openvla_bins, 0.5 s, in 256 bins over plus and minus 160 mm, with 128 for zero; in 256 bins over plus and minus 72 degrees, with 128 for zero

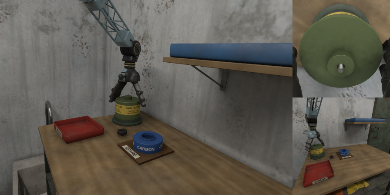R -99 16 999, -7 97 23, -91 -16 39, 152, tips 0 -93 176, 30 90 178, 0 91 178, -30 90 178. Camera 379, 6 -97 -24

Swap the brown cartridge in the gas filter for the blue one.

128 128 128 128 128 128 225 128 140 128 128 117 128 128 117 128 128 117 128
